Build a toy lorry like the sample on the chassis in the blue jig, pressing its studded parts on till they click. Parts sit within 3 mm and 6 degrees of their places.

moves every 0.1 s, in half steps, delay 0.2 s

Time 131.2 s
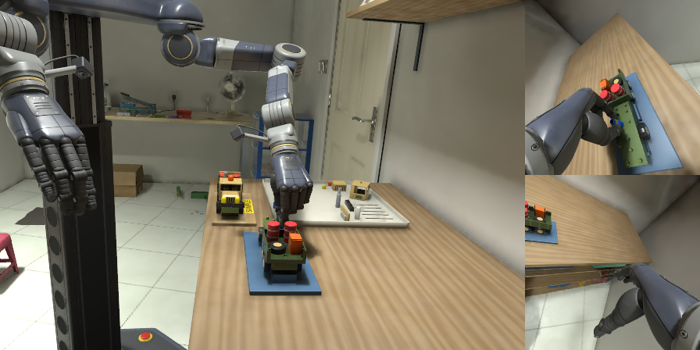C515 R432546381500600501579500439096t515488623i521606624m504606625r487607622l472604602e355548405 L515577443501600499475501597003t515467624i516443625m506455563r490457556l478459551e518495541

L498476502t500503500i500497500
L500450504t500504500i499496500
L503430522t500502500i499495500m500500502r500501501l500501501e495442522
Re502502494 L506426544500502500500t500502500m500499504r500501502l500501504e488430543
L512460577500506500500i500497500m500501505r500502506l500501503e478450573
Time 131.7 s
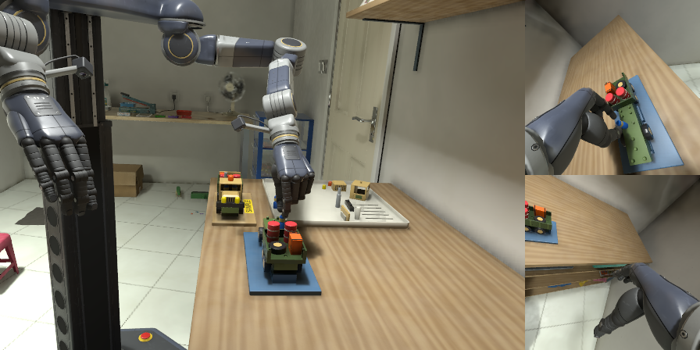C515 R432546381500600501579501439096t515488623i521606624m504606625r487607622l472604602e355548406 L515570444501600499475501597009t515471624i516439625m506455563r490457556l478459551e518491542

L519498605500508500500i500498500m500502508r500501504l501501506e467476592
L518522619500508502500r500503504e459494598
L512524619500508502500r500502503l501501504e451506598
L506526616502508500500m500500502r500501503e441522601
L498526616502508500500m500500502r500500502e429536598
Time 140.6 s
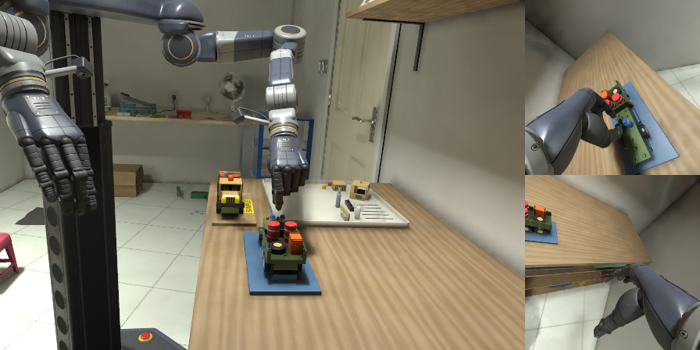C515 R432546381500600501579500439096t515488623i521606624m504606625r487607622l472604602e355548406 L513565445501600497488503599010t516471624i515436625m507455564r490458557l478459551e518483541

L599520565502470500500t500501500i500499500m500500502l500501502e488504545
L599522569502470500500m499500502r500501503l500500502e488512545
L592522575502470500500r500500502e488518541
L588522577500470500500r500500502e486518541
L586522581500470500500m500500502l500500502e486518535
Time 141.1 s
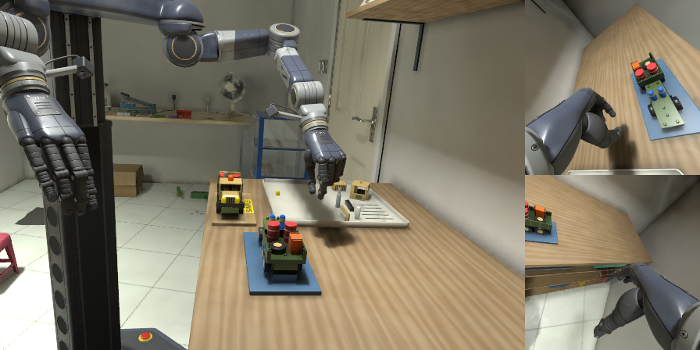C515 R432546381500600501579501439096t515488623i521606624m504606625r487607622l472604602e355548405 L537566461501600498463502593011t516472624i515434625m506457570r490460564l478461557e514480554

L584520582502472500500m500500502e486518531
L580520586502472500500m500500502r500500501e484520533
L575522588500472500500m500500502l501500501e484522531
L568526586500474500500
L558532575502478500500m500499502
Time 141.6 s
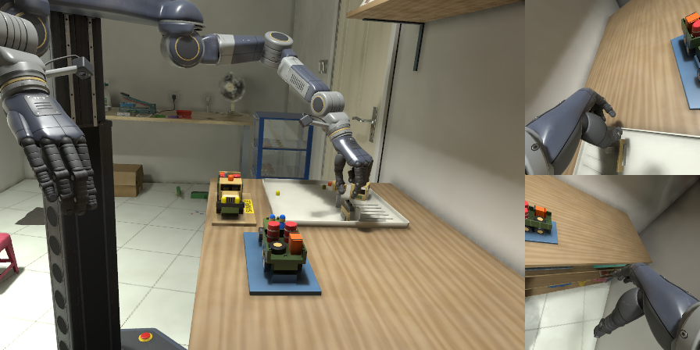C515 R432546381500600501579500439096t515488623i521606624m504606625r487607622l472604602e355548405 L560572484500600499439501579011t516472624i515434625m506457572r490460566l478461559e510486565

L536536548502486500500m500499501
L515534521
L504520506500498500500
L500506500
hold
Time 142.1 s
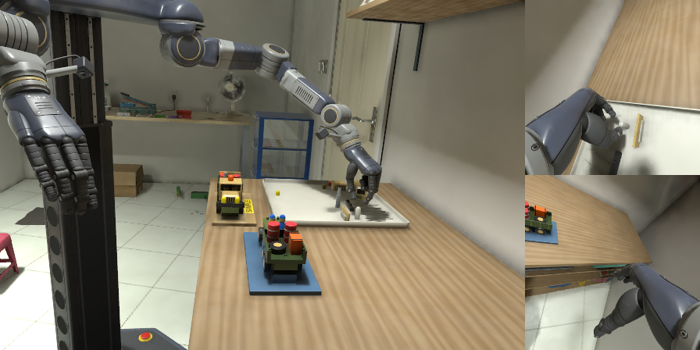C515 R432546381500600501579500439096t515488623i521606624m504606625r487607622l472604602e355548405 L571581498500600500429500570012t516472624i515434625m506456574r490460566l479461560e507494569

hold
hold
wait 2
L496496500
hold
L498498500
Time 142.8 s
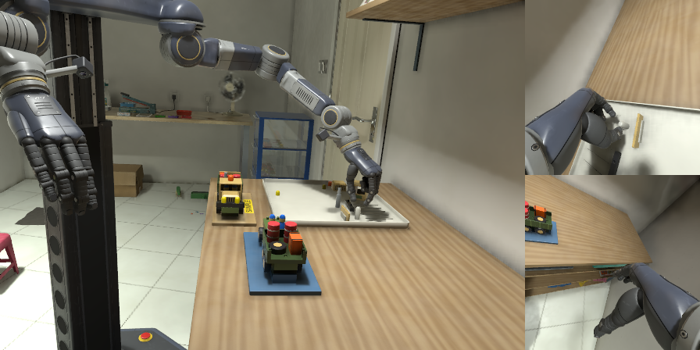C515 R432546381500600501579500439096t515488623i521606624m504606625r487607622l472604602e355548405 L571582498500600500429500570012t516472624i515434625m506456574r490460566l479461560e507495569

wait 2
L498514500e504502492
L496528500500500498500e507510488
L498532500
L498528502
L498516502
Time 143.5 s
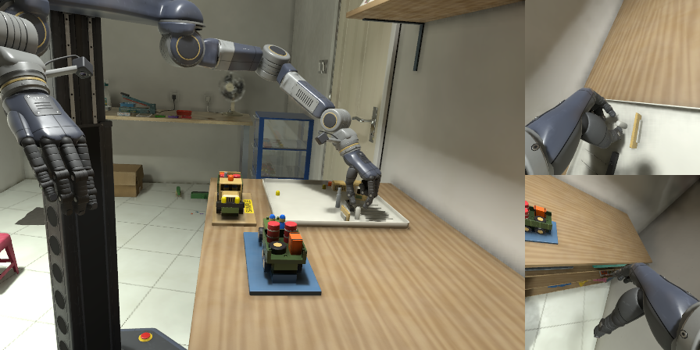C515 R432546381500600501579500439096t515488623i521606624m504606625r487607622l472604602e355548405 L571585497500600500429500570012t516472624i515434625m506456574r490460566l479461560e508496568

L498504500
hold
hold
Lt500498500i500503500
Lt499497500i500504500
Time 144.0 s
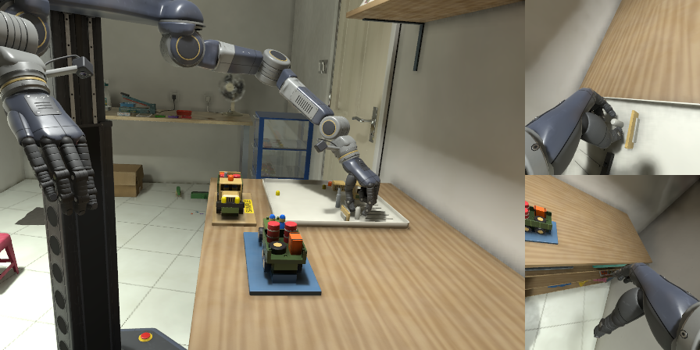C515 R432546381500600501579500439096t515488623i521606624m504606625r487607622l472604602e355548405 L571589497501600500429501570012t516472624i515434625m506456574r490460566l479461560e508499567

Li500504500
Lt499497500i500505500
Lt500497500i500505500
Li500505500
Lt500497500i500505500
Lt500499500i500503499
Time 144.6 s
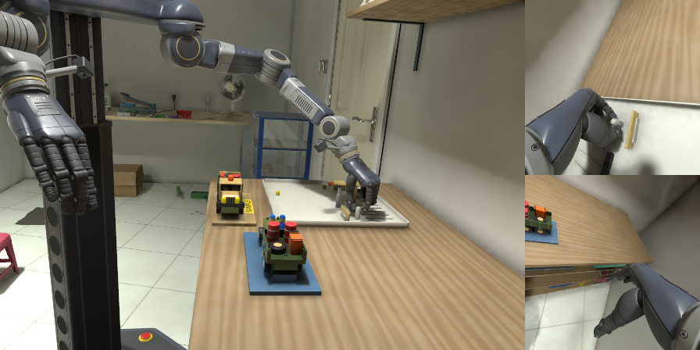C515 R432546381500600501579500439096t515488623i521606624m504606625r487607622l472604602e355548405 L571589497500600500429500570004t515468624i516440626m506456574r490460566l479461560e508499567

Lt501494498i501507497m500500498r500500498l500500499
Lt501489496i502511495m500500497r500500497l500500497
L498496502t502487496i502512496m500500497
L498476502m500500497r500500497l501500497
L496450498500498500500m500500497r500500497l501499498
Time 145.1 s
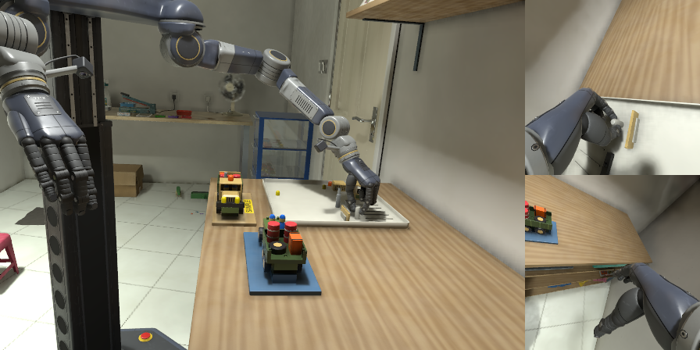C515 R432546381500600501579500439096t515488623i521606624m504606625r487607622l472604602e355548405 L571589497500600500429500570002t515467624i516443625m506456572r490460564l479461558e508499567

L487426485500494500500m500500497l501499498e508432498
L478418469500490500500m500500497r500500497l500500498e509416486
L465438448500484500500e511442477
L454464431500480500500m500500497r500500497l500500498e513492475
L446476421500476502500e518516469
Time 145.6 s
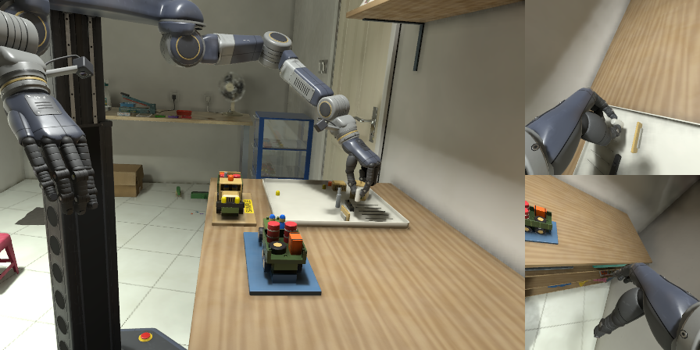C515 R432546382500600501579500439096t515488623i521606624m504606625r487607622l472604602e355548406 L568573493501600500425501566002t515467624i516443625m506456568r491460560l479460554e509486567

L438480417500470500500
L430480412500468500500m500500497r499499498l500499498
L427478410498468500500e530514421
L423478412500468500500e529506409
L418480416500466500500m500499499r500498499l500499499e525512397
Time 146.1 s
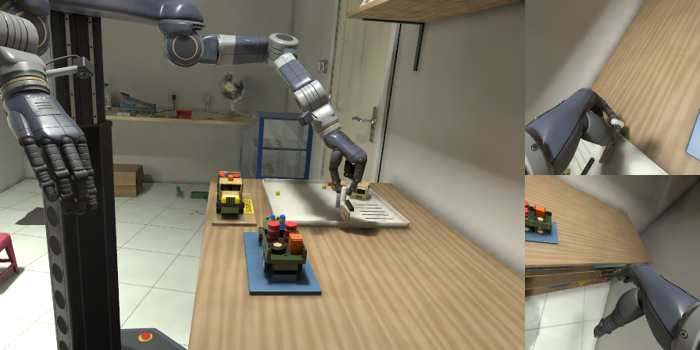C515 R432546381500600501579501439096t515488623i521606624m504606625r487607622l472604602e355548405 L552567470500600500411500545002t515467624i516443625m506456564r490459557l479459552e514487557

L414480421500466500500e520514391
L412480425500468500500e510508384
L410480427500468500500e498508378
L407478431500466500500e488508377
L411492439500468500500e478506383
